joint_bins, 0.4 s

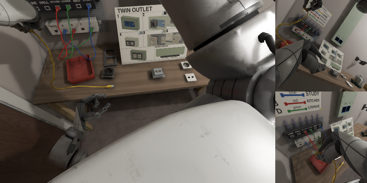R joints 118 21 -92 79 -101 97 -17, 641 81 1141, 52 20 -83, 29 -96 -5, 2, tips 16 37 134, 18 61 136, 7 49 68, -11 47 60. L joints -10 30 -51 132 -4 -8 82, 367 -28 933, 3 -99 -17, -94 3 -34, 12, tips 15 -31 134, 17 -70 135, 7 -47 80, -11 -44 71. Torso joints 716. Base. Head -31 60. Camera 111 -33 1397, 42 -25 -87, -51 -86 0

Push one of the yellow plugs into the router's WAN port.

128 139 127 143 130 131 137 0 129 128 129 128 128 128 128 128 128 128 128 128 128 128 128 128 128 128 128 30 128 128 128 128 128 128 128 128 128 128 128 128 128 134 133 133 128 128
